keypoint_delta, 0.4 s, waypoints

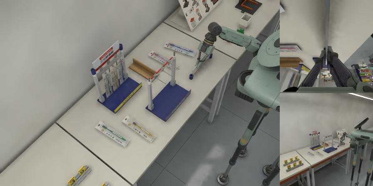R 279 1541 1246, -37 82 -44, 77 0 -64, 3. Base. Camera 1611, -5 83 56, 100 6 0

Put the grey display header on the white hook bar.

R493418469504502500497503507
